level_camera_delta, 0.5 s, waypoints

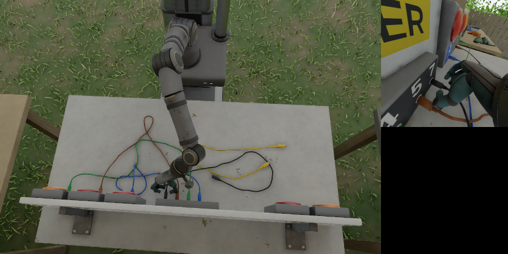R -133 1054 117, -3 83 -55, -100 0 6, 20, tips 14 15 90, 14 59 92, 6 37 62. Base. Camera 1120, -3 94 34, 100 4 0

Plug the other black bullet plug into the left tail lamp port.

R454460543538467524496t501504500i500500500m500500501 B501500500
